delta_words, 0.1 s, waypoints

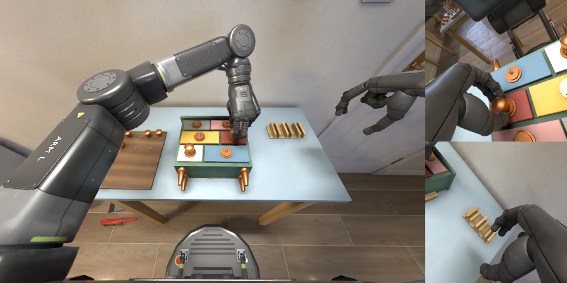R 342 240 248, 0 100 0, -33 0 94, 55, tips 15 12 125, 24 81 125, 6 82 125, -10 40 66, -22 39 59. L 68 334 296, 0 100 0, -22 0 98, 23, tips 15 -28 125, 24 -65 126, 6 -65 125, -10 -43 56, -22 -42 51. Base. Head 0 46. Camera 469, 0 80 60, 100 0 0

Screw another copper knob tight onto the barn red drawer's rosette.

R right 0 tipaway 0 open 1t500499500i500500500m500500500r500500500l500501500 L down 1 away 1 ccw 26 open 5t500503500i500496500m500496500r500500500l500500500 B500500500 E501500
